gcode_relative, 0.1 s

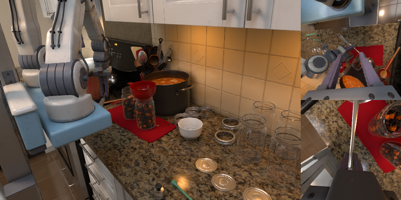R 529 170 194, -4 11 -99, 80 -59 -9, 11. L 491 270 420, -5 -42 -90, -4 91 -42, 45. Camera 141 -808 600, 51 76 -41, 81 -58 -8

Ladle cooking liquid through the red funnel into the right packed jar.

T1 G91 G1 X6.9 Y-9.4 Z15.5 A1.6 B1.2 C-5.9 S0.0
T2 G91 G1 X-1.4 Y-7.0 Z1.4 A-3.0 B-0.8 C0.2 S45.0
